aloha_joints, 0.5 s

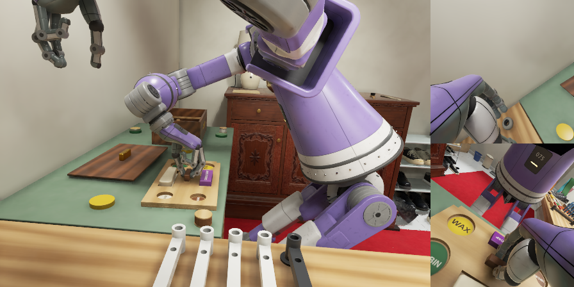R joints 98 9 -91 97 106 -91 -93, 288 55 789, -4 0 -100, -100 -3 4, 8, tips 15 35 124, 24 58 125, 6 58 125, -10 40 60. L joints 144 82 -83 127 85 -85 44, 442 298 1072, 0 0 -100, -100 2 0, 45, tips 15 -9 125, 21 -71 127, 4 -67 126, -10 -40 66. Torso joints 361. Base. Camera 170 769 1072, 6 -96 -27, -100 -8 4
[2.511, 1.430, -1.451, 2.214, 1.478, -1.480, 0.766, 0.47, 0.015, -0.009, 0.125, 0.021, -0.071, 0.127, 0.004, -0.067, 0.126, -0.010, -0.040, 0.066, 1.713, 0.161, -1.587, 1.696, 1.850, -1.581, -1.632, 0.09, 0.015, 0.035, 0.124, 0.024, 0.058, 0.125, 0.006, 0.058, 0.125, -0.010, 0.040, 0.060, 0.361, 0.000, 0.000, 0.000]

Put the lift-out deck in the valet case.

[2.511, 1.431, -1.451, 2.215, 1.478, -1.481, 0.767, 0.46, 0.015, -0.009, 0.124, 0.021, -0.071, 0.127, 0.004, -0.067, 0.126, -0.010, -0.040, 0.066, 1.763, 0.176, -1.529, 1.758, 1.911, -1.623, -1.569, 0.00, 0.018, 0.060, 0.114, 0.021, 0.046, 0.120, 0.005, 0.047, 0.120, -0.010, 0.042, 0.056, 0.361, 0.000, 0.000, 0.000]
